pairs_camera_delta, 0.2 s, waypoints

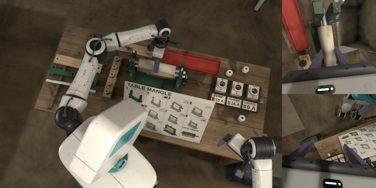R 355 237 1033, 3 31 95, -71 -66 24, 128. L 84 -141 1398, -5 56 83, -25 80 -55, 48. Base. Camera 2214, -3 -31 -95

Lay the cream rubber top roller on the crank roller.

R: position x=+0 y=+1 z=+0 | L: position x=+0 y=+2 z=+4 rotation rx=-0.1 ry=+0.1 rz=-0.5 grip=-10 | base forward=+0 left=+0 turn_left=+0.0
